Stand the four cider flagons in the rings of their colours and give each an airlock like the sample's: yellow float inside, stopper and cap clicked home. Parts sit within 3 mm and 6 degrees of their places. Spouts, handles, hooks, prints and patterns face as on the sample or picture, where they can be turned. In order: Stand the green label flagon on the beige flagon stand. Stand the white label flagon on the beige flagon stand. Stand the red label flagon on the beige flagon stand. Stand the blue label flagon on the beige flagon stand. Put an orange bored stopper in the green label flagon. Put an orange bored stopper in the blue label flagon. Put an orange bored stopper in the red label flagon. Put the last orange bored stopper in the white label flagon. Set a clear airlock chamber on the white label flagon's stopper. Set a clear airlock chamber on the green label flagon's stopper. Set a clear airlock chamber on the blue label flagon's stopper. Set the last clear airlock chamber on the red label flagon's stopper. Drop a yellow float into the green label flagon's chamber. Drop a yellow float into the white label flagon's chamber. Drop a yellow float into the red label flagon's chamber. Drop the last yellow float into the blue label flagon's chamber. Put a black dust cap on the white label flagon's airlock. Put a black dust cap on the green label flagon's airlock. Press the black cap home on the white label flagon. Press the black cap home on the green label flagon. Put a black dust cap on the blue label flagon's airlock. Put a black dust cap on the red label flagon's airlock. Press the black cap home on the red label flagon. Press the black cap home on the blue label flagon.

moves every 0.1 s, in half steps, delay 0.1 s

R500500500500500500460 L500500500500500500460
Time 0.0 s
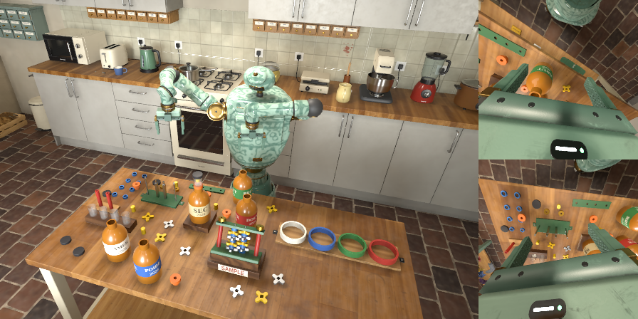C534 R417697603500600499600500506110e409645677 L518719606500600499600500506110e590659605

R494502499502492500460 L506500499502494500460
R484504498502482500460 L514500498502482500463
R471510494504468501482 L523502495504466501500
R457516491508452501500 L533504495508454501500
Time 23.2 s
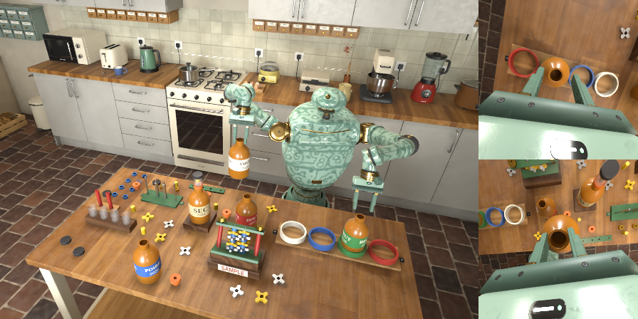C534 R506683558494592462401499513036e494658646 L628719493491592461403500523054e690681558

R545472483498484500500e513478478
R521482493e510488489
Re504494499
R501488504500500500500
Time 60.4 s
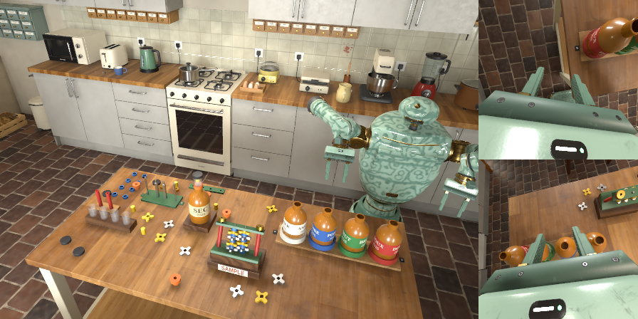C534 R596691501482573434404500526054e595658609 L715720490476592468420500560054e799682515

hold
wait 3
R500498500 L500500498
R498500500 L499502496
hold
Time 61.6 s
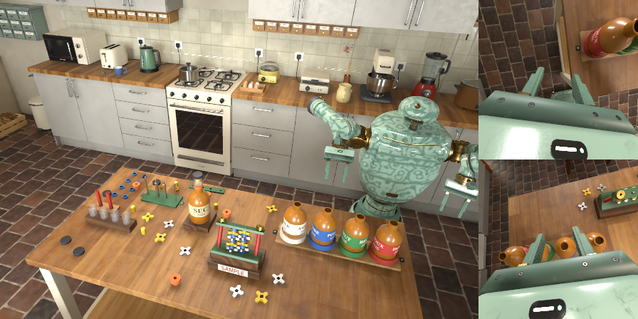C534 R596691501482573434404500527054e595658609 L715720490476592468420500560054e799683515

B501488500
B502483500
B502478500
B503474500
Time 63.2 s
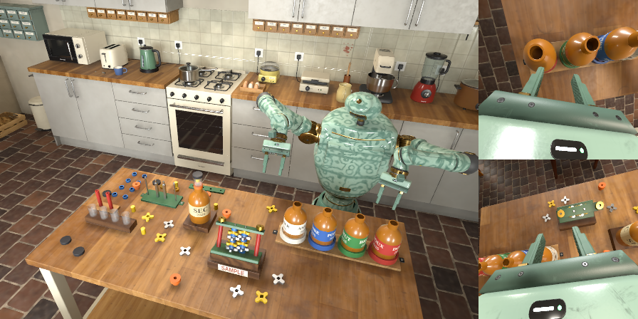C534 R535691511482573434404500527054e531658620 L654720500476592468420500560054e735683526

B506435500
B506434500
B507434500
B507433500
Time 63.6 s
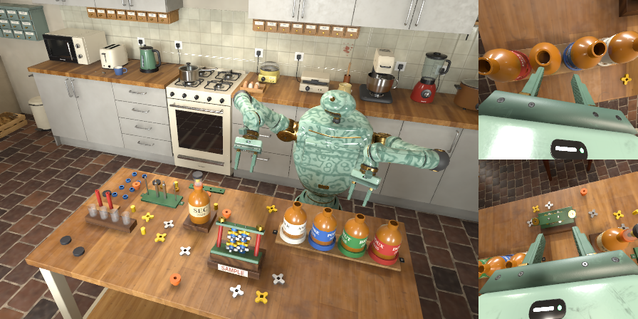C534 R502691517482573434404500527054e502658625 L622720506476592468420500560054e706683531

B507434500
B507435500
B507435500
B506437500
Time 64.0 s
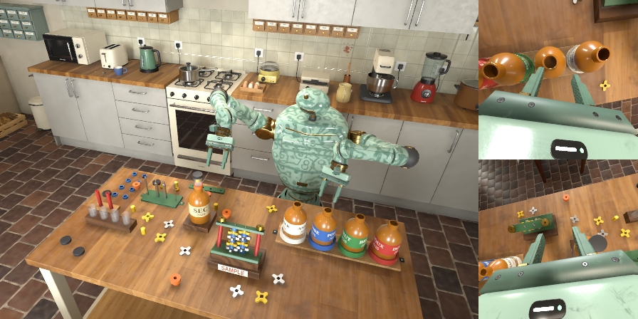C534 R473691522482573434404500526054e473658630 L592720511476592468420500560054e676683536

B506438500
B506442500
B506444500
B506446500
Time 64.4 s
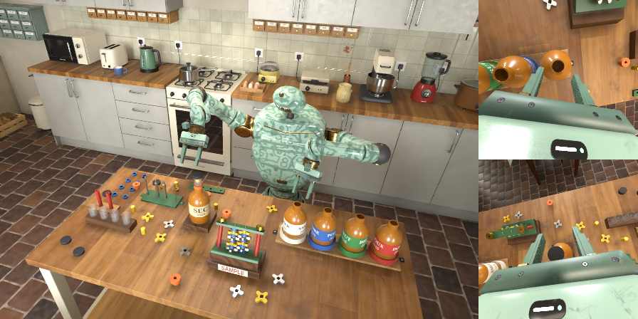C534 R449691526482573434404500527054e446658635 L568720515477592468420500560054e649683541

B505450500
B505453500
B504456500
B504461500
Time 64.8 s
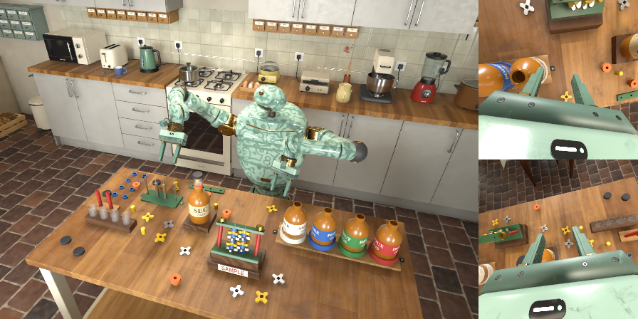C534 R424691531482573434404500526054e423658639 L543720520476592468420500560054e627683545

B504465500
B503469500
B503473500
B502478500
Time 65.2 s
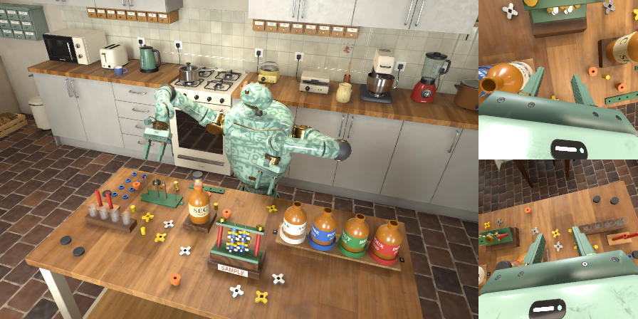C534 R408691533482573434404500526054e407658642 L527720522476592468420500560054e611683548

B502483500
B501488500
B501493500
hold
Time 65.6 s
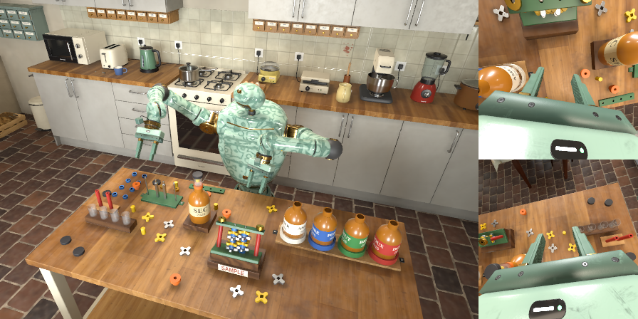C534 R400691535482573434404500526054e399658643 L519720524477592468420500560054e603683549

hold
hold
hold
hold
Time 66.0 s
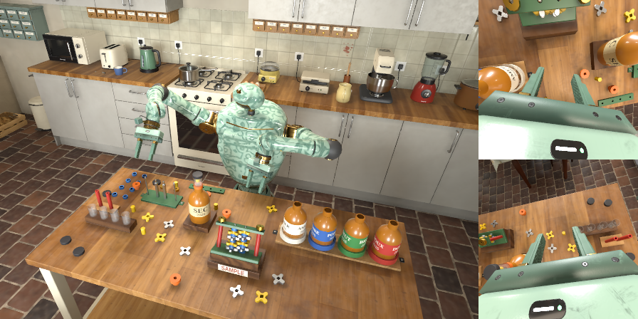C534 R400691535482573434404500526054e399658643 L519720524476592468420500560054e603683549

hold
hold
L490514511
L479532521500498500500
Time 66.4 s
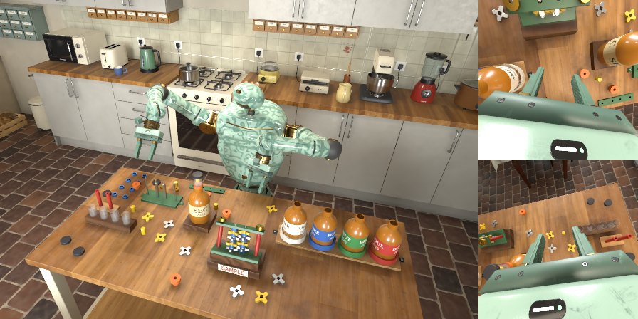C534 R399691535482573434404500526054e399658643 L518720524476592468420500560054e603683549

L467552531500496500500
L458566540500496500500
L453574545500496500500
L448578549500496500500
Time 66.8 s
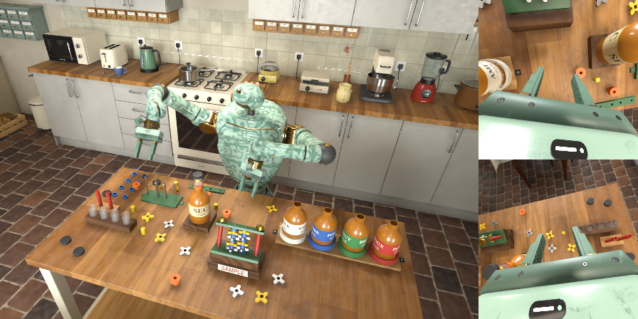C534 R399691535482573434404500527054e399658643 L510733531478592468418500557054e596687546

L448578549500496500500
L450578549500496500500
L453576545500494500500
L455570542
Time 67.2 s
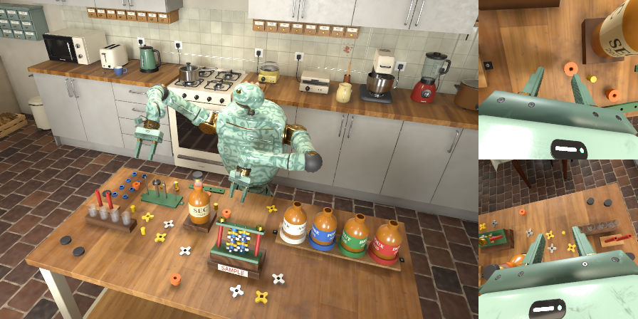C534 R399691535482573434404500527054e399658643 L498751542479592467416501554054e582695542

L465552533502498502500
L478536523502498502500
L490516511
L497504504
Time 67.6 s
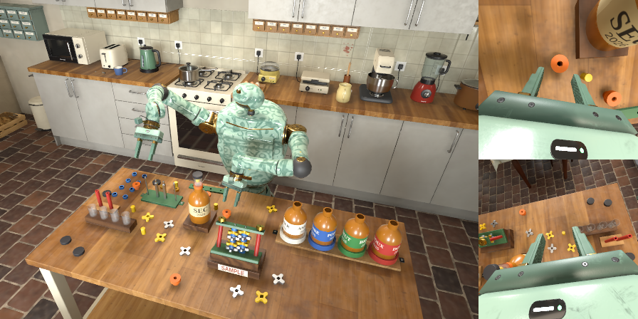C534 R399691535482573434404500527054e399658643 L492762548480592467415500552054e571702542

hold
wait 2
L494506489498500500503
L485516478
L482524475
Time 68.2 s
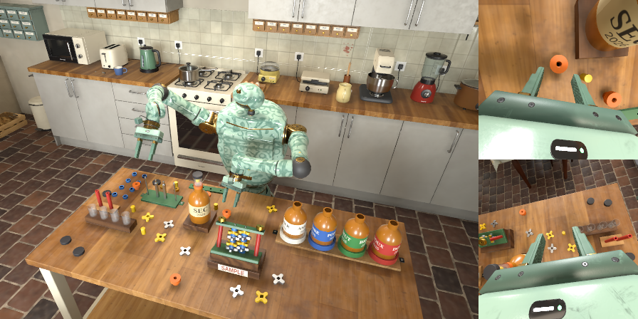C534 R399691535482573434404500526054e399658643 L491762547479592467415500552054e570703542

L484530475
L490532484500500500500
L497532495
L500528500
